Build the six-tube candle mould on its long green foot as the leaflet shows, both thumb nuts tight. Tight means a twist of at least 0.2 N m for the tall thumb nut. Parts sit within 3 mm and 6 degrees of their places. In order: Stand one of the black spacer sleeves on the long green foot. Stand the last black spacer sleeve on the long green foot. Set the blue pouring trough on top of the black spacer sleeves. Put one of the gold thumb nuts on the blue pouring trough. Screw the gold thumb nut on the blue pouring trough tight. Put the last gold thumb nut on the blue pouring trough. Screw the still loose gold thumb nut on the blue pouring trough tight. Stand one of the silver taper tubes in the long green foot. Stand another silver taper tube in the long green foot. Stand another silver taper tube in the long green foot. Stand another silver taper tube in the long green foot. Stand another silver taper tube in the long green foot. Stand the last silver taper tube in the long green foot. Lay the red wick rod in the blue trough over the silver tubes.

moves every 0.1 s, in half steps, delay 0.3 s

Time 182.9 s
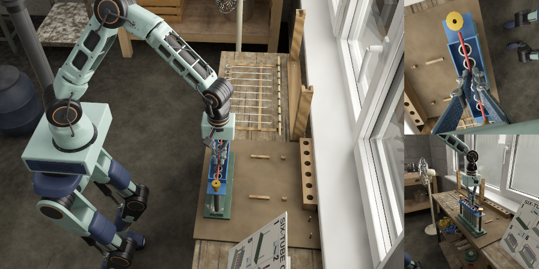C548 R501757453500600499401500511005e435643493

hold
R500500500500500500514
R500500500500500500511
hold
hold
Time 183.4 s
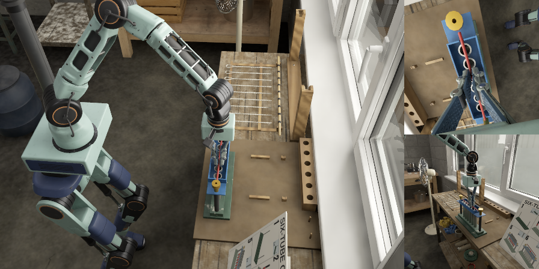C548 R501757453500600499401500511007e435643493

hold
hold
R500476500
R498450500500500500507
R490426500
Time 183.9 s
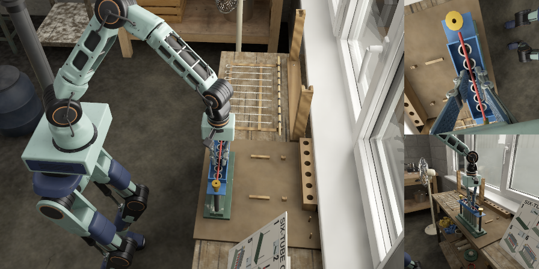C548 R501757453500600499401500511017e435643493

R478414502500500500525e452468499
R460416505e438464499
R446430507500500502519
R452452505
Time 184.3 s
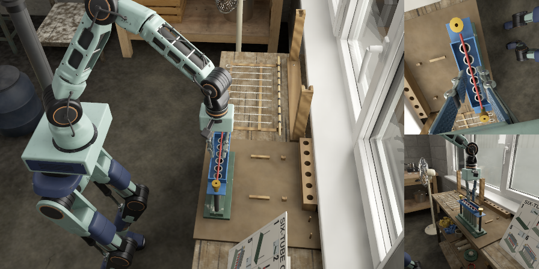C548 R499742453500600499401500511032e427638492

R468468503
R484486502
R494496500
hold
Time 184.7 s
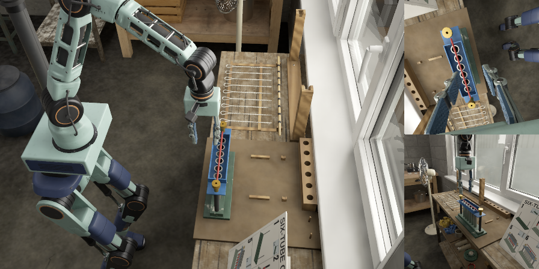C548 R489730454500600499401500511050e413631489

hold
hold
hold
hold
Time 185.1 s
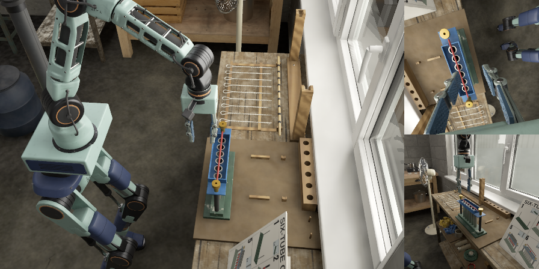C548 R488730454499600499401500511050e413631489

hold
hold
hold
hold
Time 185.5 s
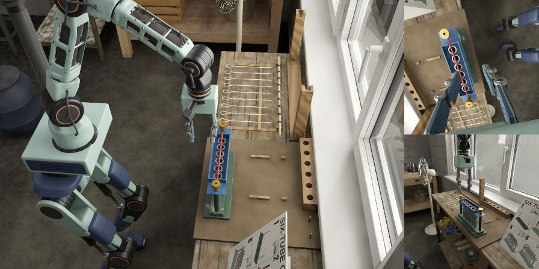C548 R488730454499600499401499511050e413631489

hold
hold
hold
hold
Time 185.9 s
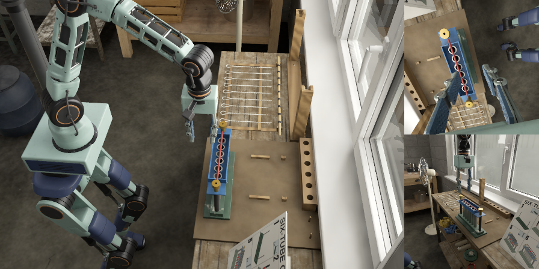C548 R488730454499600499401499511050e413631489

done
